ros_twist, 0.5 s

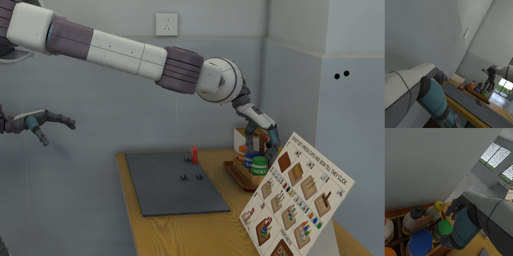R 789 -495 122, 1 0 -100, 14 -99 0, 54, tips 21 20 153, 34 94 154, 9 94 154. L 372 115 133, 35 -85 -38, -92 -25 -29, 119, tips 21 14 152, 30 -130 154, 6 -130 154. Base. Camera -662 -1641 672, 68 69 -25, 72 -69 2

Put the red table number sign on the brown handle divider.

right_twist: {linear: {x: -0.083, y: 0.189, z: -0.005}, angular: {x: 0.00, y: 0.00, z: 0.46}}
right_gripper: {position: 0.059}
right_thumb: {thumb_x: 0.001, thumb_y: 0.005, thumb_z: 0.001}
right_index: {index_x: 0.000, index_y: 0.000, index_z: 0.000}
right_middle: {middle_x: 0.000, middle_y: 0.000, middle_z: 0.000}
left_twist: {linear: {x: 0.000, y: 0.000, z: 0.000}, angular: {x: 0.00, y: 0.00, z: 0.00}}
left_gripper: {position: 0.119}
left_thumb: {thumb_x: 0.000, thumb_y: 0.000, thumb_z: 0.000}
left_index: {index_x: 0.000, index_y: 0.000, index_z: 0.000}
left_middle: {middle_x: 0.000, middle_y: 0.000, middle_z: 0.000}
cmd_vel: {linear: {x: 0.000, y: 0.000}, angular: {z: 0.000}}
